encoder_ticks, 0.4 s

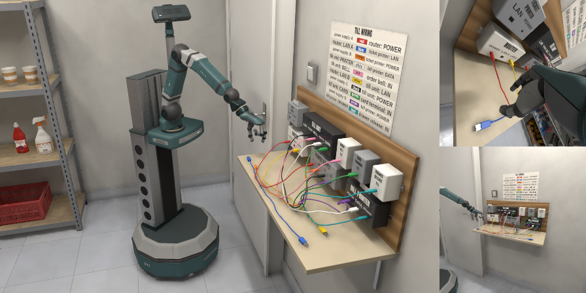R joints 6 13 111 11 -7, 628 -45 989, 15 -9 -99, 99 0 15, 26, tips 15 17 125, 15 73 125, 6 44 74. Torso joints 539. Base. Camera 1376 -1411 1664, -53 74 -41, 82 56 -3
2112,2194,3310,2168,1970,26,15,17,125,15,73,125,6,44,74,539,0,0,2048

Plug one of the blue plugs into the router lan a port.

2109,2173,3371,2092,1792,13,15,26,125,16,64,125,6,44,74,539,0,0,2048
